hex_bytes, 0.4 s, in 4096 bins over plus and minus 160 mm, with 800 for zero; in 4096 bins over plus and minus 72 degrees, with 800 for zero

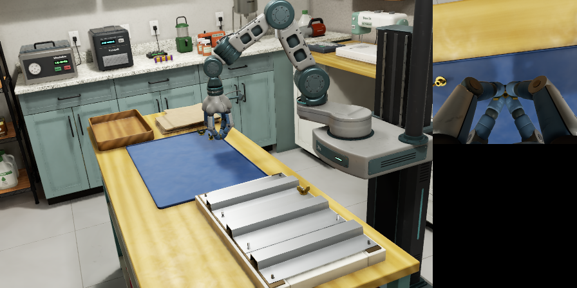R -42 577 1527, 0 100 0, -51 0 -86, 8, tips 0 -14 157, 16 0 157, 0 13 158, -13 0 157. Base. Camera 650, -3 37 93, 100 9 0

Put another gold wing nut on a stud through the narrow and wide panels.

AAF9DB67780180963EFFF8008177F37D37F37EC8007E67E681C7F37EA800800800
